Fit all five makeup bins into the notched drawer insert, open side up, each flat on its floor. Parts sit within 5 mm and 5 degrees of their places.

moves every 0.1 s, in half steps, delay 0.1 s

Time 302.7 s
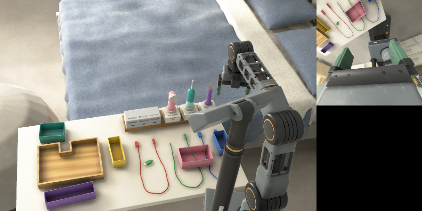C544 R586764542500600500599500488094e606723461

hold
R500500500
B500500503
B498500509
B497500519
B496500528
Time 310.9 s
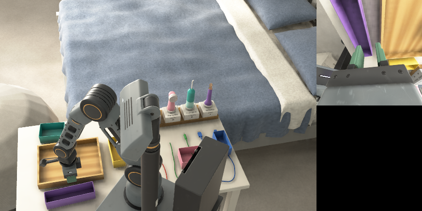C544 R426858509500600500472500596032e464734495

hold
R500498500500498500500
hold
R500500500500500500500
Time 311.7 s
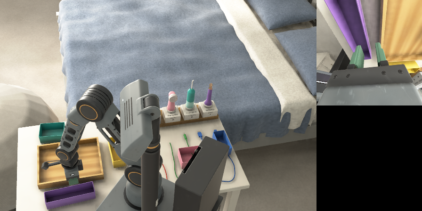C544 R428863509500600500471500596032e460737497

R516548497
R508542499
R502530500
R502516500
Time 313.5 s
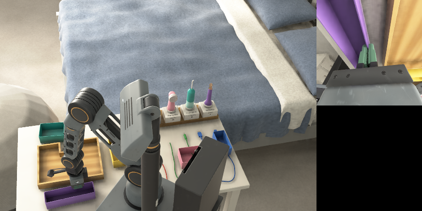C544 R431873509500600500472500596002e454742499

R498444504
R495436512
R487444537500502500500
R474460566500506500500
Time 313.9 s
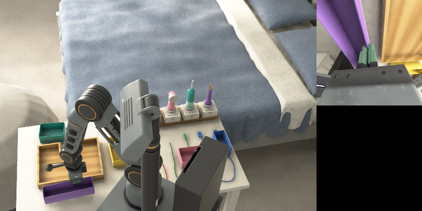C544 R430861510500600500472500596002e464735497

R469482582500508500500
R469496584500508500500
R474506572500506500500
R477510558
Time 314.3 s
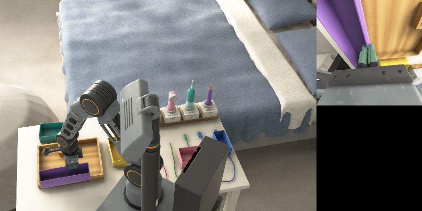C544 R424858527500600500477500597002e463738505

R485516541500502500500
R490518523
R495512510
hold
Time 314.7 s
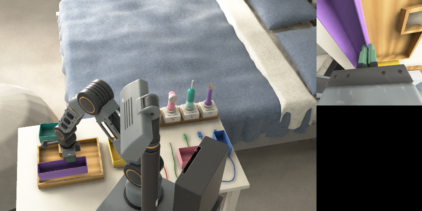C544 R421861534501600499478501598002e460742509

R500500500
hold
hold
R500504500
R500508502
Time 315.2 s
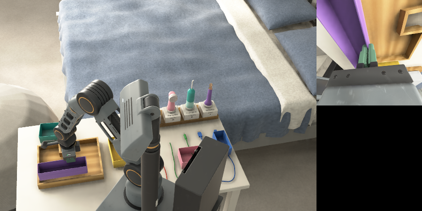C544 R421862535500600500478500598002e460742509

R500510502
R500510500
R500510498
R500510500500500502500
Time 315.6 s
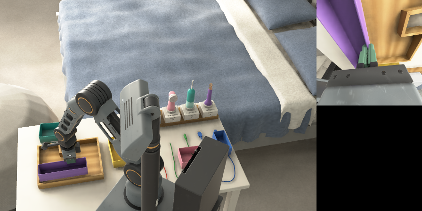C544 R421864535500600500478500598002e458743510

R500510500
R500510498
R498510496
R498510496
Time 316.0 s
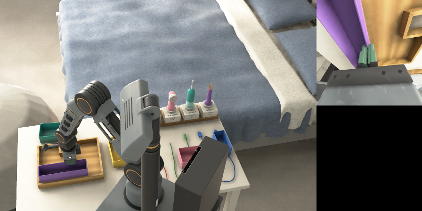C544 R421866534500600500478500598002e457744511

R498510498
R498510498
R498510498
R500512498
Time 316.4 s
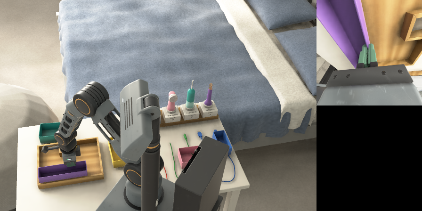C544 R420869534500600500478500598002e456746511

R500512500
R500512500
R500510500500500500500
R500508500
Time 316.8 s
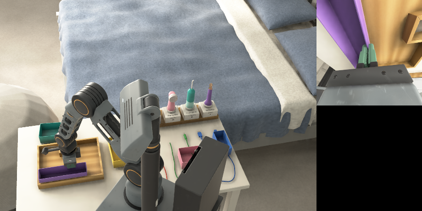C544 R420871534500600500478500598002e454747512

R500506500
hold
hold
R500500500
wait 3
R500500500500500500514
R500500500500500500513
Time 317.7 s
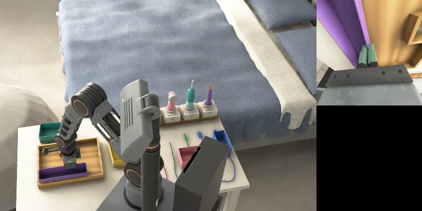C544 R420872534500600500478500598002e454748512

hold
hold
hold
hold
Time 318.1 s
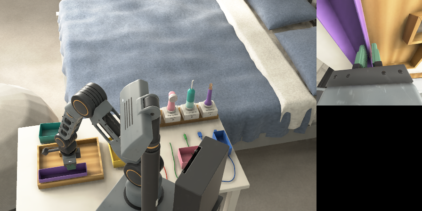C544 R420872534500600500478500598015e454748512

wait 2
R500480500
R504458502
R525446512
R550448524500500500517
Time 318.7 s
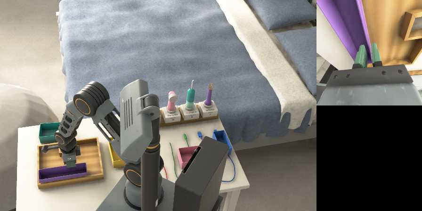C544 R421866534500600500478500598015e456745511

R575462538
R593478546500502500500
R598492550
R600498550
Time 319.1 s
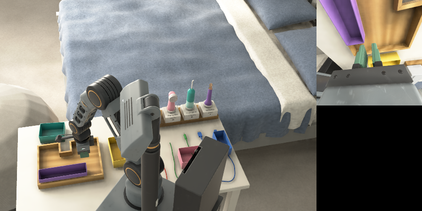C544 R438859543499600500479500598020e468738512

R600500550
R602500551
R605500545
R607502537
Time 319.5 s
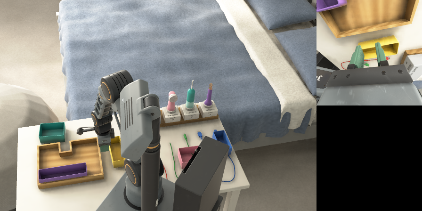C544 R459859553499600500479500598032e479736517

R608502529
R613502521500502498500
R615500514
R614500507
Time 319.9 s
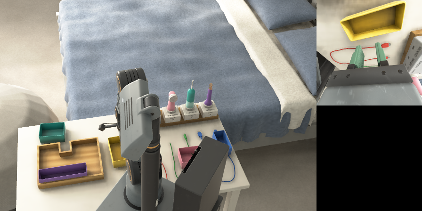C544 R485859559499600499480500598032e493734521

R614502499
R615502495
R615502491
R613502487
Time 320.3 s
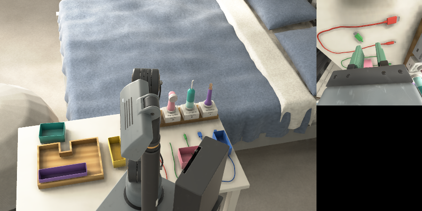C544 R509859558499600500480500598032e506734521

R612502483
R614502481500502498500
R612502477
R612502475
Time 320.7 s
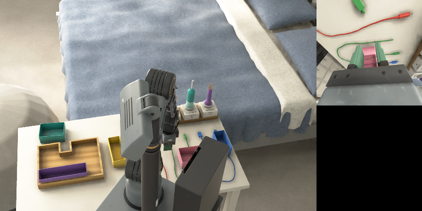C544 R529860554499600500481500598032e515734520

R611502473
R607502471
R599502472
R586502475
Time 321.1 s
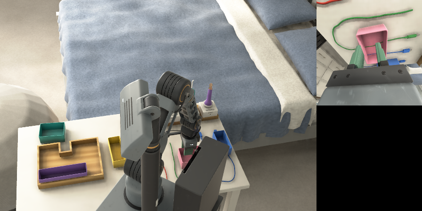C544 R552860548499600500481500598032e527736517

R566502481
R549500486500500498500
R527500492
hold
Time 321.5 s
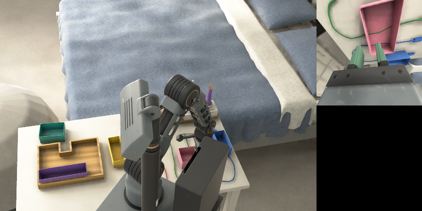C544 R565860545499600500481500598032e535738514

hold
hold
R498520498
R496538496
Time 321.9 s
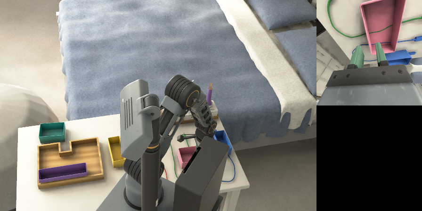C544 R565860545500600500481500598032e535738514

R496550496
R498554496
R498546498
R500534500
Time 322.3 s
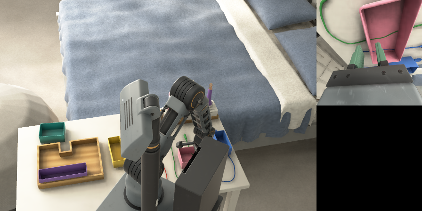C544 R564871544499600500481500598032e540743519

R498518500
hold
hold
R500498500500500500468
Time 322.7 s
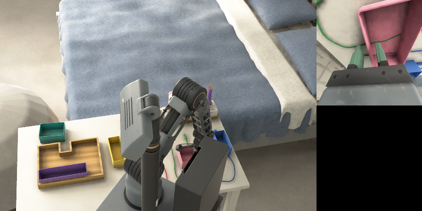C544 R564874544500600500481500598032e542747521

hold
hold
hold
hold
hold
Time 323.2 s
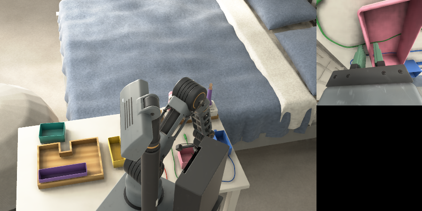C544 R564874544500600500481500598018e542746521

hold
hold
hold
hold
R500480502
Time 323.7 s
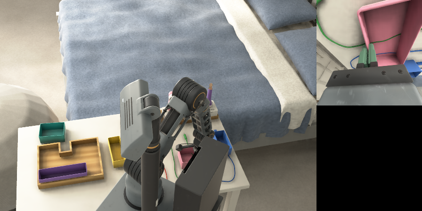C544 R564874544500600500481500598002e542746521

R501460508500498500500
R501448534500492498500
R503444562498484500500
R505442585498478500500
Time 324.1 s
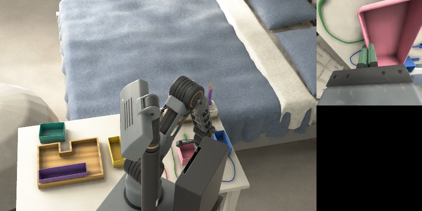C544 R564866548500600500477500597002e536742519

R500444592498474500500
R480446591500472500500
R454454576500472500500
R422468544500472500500
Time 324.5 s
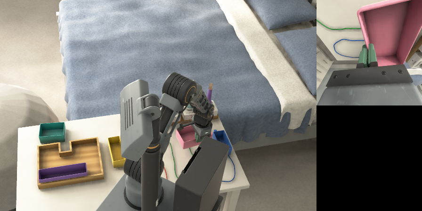C544 R562854567501600498459502591002e529741523

R396482516498472500500
R384492496498472500500
R383496488500472500500
R385498484500472500500
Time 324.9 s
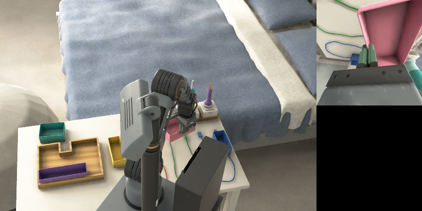C544 R541851570502600497441504580002e517736521

R383500482498472500500
R383500482498472500500
R383500482498472500500
R385500482498472500500
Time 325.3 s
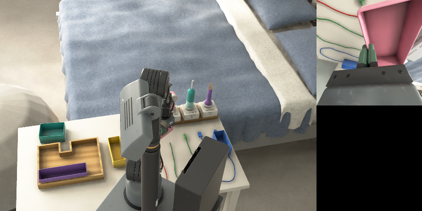C544 R519851567504600497427505568002e509733519

R385502484500474500500
R385502484500474502500
R385500482498472502500
R385500482498472500500
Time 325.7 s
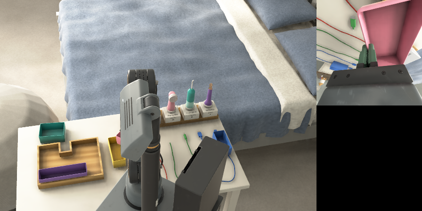C544 R495851564506600497415506552002e498732518

R385500484500474500500
R385500484500472500500
R385502482498472500500
R383502484498472500500
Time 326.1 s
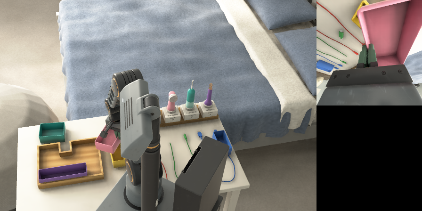C544 R471851560507600498406508533002e487733516

R383502484498472500500
R385502484500474500500
R385504484500474500500
R385504484500472500500
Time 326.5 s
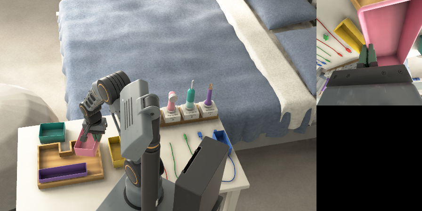C544 R446851557509600499401509513002e475736516

R383504484500472500500
R385506484500472500500
R391508485500474500500
R405508488500476500500
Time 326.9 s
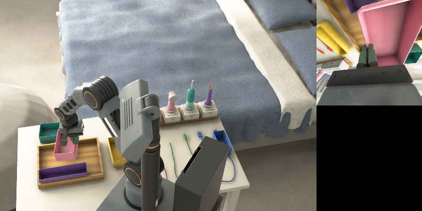C544 R422852554511599501401511493002e462743515

R421508489500480500500
R444510493
R464512497500496502500
R482508499
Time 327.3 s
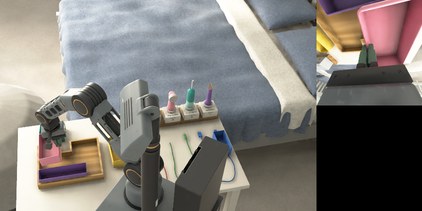C544 R405853551511599502403511480002e453750514

hold
hold
hold
R500500500
R498504502
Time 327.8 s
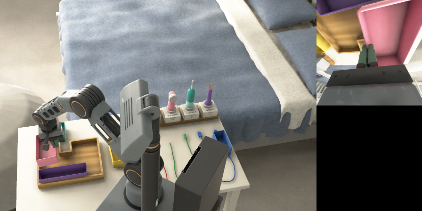C544 R403854551511599502403511479002e451752514

R496506504
R498508504498498500500
R498508504
R500510502500500500500
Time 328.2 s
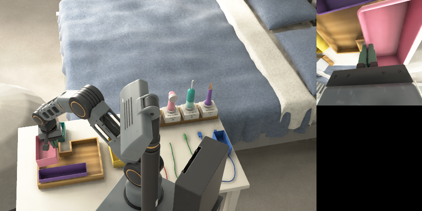C544 R402856552511599501403511478002e451753515

R500510500
R500508498
R500506498
R500504496
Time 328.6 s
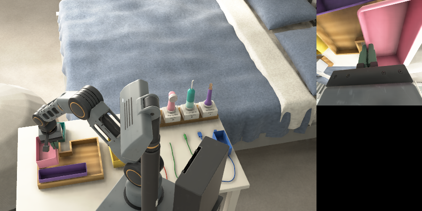C544 R402858552511599502403511478002e450754515

R500504496
R500504496
R502506498
R500508500
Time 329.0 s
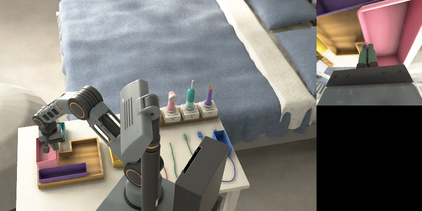C544 R402859551511599502403511478002e450754515

R500510500
R500510500
R500510500
R500510500
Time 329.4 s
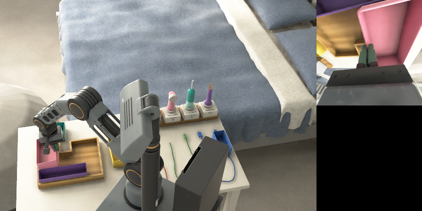C544 R402861551511599502403511478002e449755516

R500508500
R500506500
R498506498
R496506498
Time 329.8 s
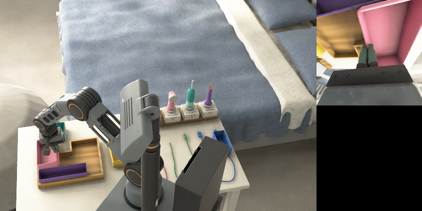C544 R402863551511599502403511478002e448757516

R496504498
R500504500498500504500
R502506500498500506500
R502508500498500506500
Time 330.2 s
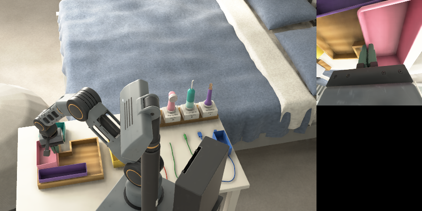C544 R402864551509600501403509478002e448757516

R502508500500500506500
R502508500499500508500
R502508500497500510500
R502508500497500508500
